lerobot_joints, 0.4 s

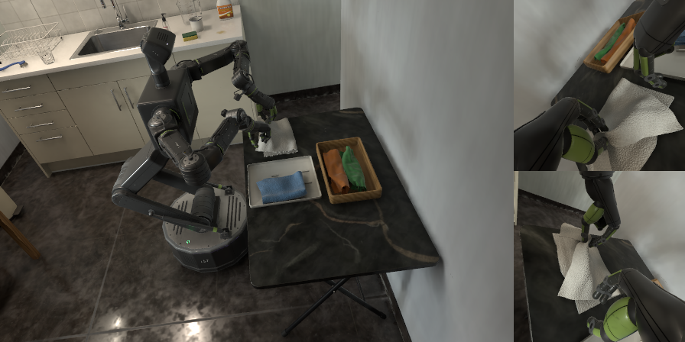R joints 92 62 -89 130 76 -58 28, 400 -143 88, 0 0 -100, 71 70 0, 29, tips 15 25 124, 24 68 125, 6 69 125, -10 40 66, -21 39 59. L joints 94 30 -91 121 58 -79 75, 435 18 91, 0 1 -100, -94 33 0, 2, tips 16 -40 123, 24 -57 125, 7 -57 125, -10 -43 56, -22 -42 50. Torso joints 255. Base. Camera 527 -1379 1029, -10 74 -66, 99 0 -15
{"right_j1.pos": 91.7, "right_j2.pos": 62.1, "right_j3.pos": -88.6, "right_j4.pos": 130.1, "right_j5.pos": 75.7, "right_j6.pos": -58.0, "right_j7.pos": 28.1, "right_grip.pos": 30, "right_thumb_x.pos": 14.7, "right_thumb_y.pos": 24.8, "right_thumb_z.pos": 123.9, "right_index_x.pos": 23.6, "right_index_y.pos": 68.5, "right_index_z.pos": 125.3, "right_middle_x.pos": 6.1, "right_middle_y.pos": 68.9, "right_middle_z.pos": 124.8, "right_ring_x.pos": -9.7, "right_ring_y.pos": 40.3, "right_ring_z.pos": 65.7, "right_little_x.pos": -20.9, "right_little_y.pos": 38.8, "right_little_z.pos": 59.4, "left_j1.pos": 94.4, "left_j2.pos": 29.7, "left_j3.pos": -91.0, "left_j4.pos": 120.6, "left_j5.pos": 58.2, "left_j6.pos": -78.5, "left_j7.pos": 75.4, "left_grip.pos": 2, "left_thumb_x.pos": 15.9, "left_thumb_y.pos": -39.9, "left_thumb_z.pos": 122.8, "left_index_x.pos": 24.0, "left_index_y.pos": -57.3, "left_index_z.pos": 125.4, "left_middle_x.pos": 6.7, "left_middle_y.pos": -57.2, "left_middle_z.pos": 124.8, "left_ring_x.pos": -10.0, "left_ring_y.pos": -43.1, "left_ring_z.pos": 55.8, "left_little_x.pos": -21.8, "left_little_y.pos": -41.8, "left_little_z.pos": 50.5, "t1.pos": 255.5, "forward.pos": 0.0, "left.pos": 0.0, "turn_left.pos": 0.0}

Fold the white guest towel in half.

{"right_j1.pos": 91.7, "right_j2.pos": 62.1, "right_j3.pos": -88.6, "right_j4.pos": 130.1, "right_j5.pos": 75.6, "right_j6.pos": -58.0, "right_j7.pos": 28.1, "right_grip.pos": 30, "right_thumb_x.pos": 14.6, "right_thumb_y.pos": 25.1, "right_thumb_z.pos": 123.9, "right_index_x.pos": 23.6, "right_index_y.pos": 68.7, "right_index_z.pos": 125.4, "right_middle_x.pos": 6.1, "right_middle_y.pos": 69.1, "right_middle_z.pos": 124.9, "right_ring_x.pos": -9.7, "right_ring_y.pos": 40.3, "right_ring_z.pos": 66.6, "right_little_x.pos": -20.6, "right_little_y.pos": 38.8, "right_little_z.pos": 59.4, "left_j1.pos": 97.8, "left_j2.pos": 27.9, "left_j3.pos": -87.5, "left_j4.pos": 113.3, "left_j5.pos": 64.4, "left_j6.pos": -79.5, "left_j7.pos": 69.8, "left_grip.pos": 0, "left_thumb_x.pos": 16.7, "left_thumb_y.pos": -50.4, "left_thumb_z.pos": 119.0, "left_index_x.pos": 22.6, "left_index_y.pos": -50.3, "left_index_z.pos": 123.0, "left_middle_x.pos": 6.1, "left_middle_y.pos": -51.3, "left_middle_z.pos": 121.8, "left_ring_x.pos": -10.2, "left_ring_y.pos": -43.3, "left_ring_z.pos": 55.7, "left_little_x.pos": -21.1, "left_little_y.pos": -41.0, "left_little_z.pos": 51.1, "t1.pos": 255.5, "forward.pos": -0.1, "left.pos": 0.0, "turn_left.pos": 0.0}
